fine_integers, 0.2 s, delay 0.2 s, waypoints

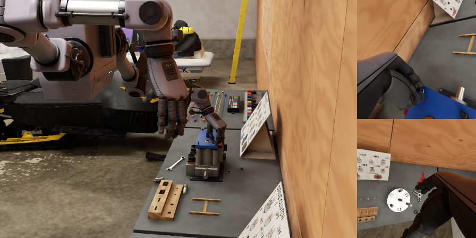R 377 -456 1452, -40 23 -89, 71 -54 -46, 96, tips 15 -12 123, 26 105 124, 5 106 125, -16 106 122, -40 102 103. L 434 496 991, 0 1 -100, -80 60 1, 5, tips 14 -34 124, 21 -56 126, 5 -53 124, -12 -43 56, -28 -40 51. Base. Camera 559 -1317 1753, -16 93 -33, 99 16 -2
37711,-45603,145198,-24266,-12249,3604,9600,1505,-1208,12305,2592,10543,12443,500,10634,12532,-1610,10620,12174,-3973,10203,10318,43369,49622,99099,-14045,28017,165,510,1443,-3448,12376,2122,-5637,12639,500,-5279,12438,-1175,-4257,5565,-2770,-3992,5076,0,0,0

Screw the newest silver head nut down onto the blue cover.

37659,-45599,145164,-24181,-12200,3592,9600,1499,-1201,12307,2592,10539,12445,500,10631,12533,-1610,10615,12175,-3972,10200,10320,43174,49762,99157,-7003,30640,58,0,1569,-4582,11998,2014,-4454,12225,500,-4948,12287,-1153,-4174,5626,-2740,-3964,5122,-1,15,3
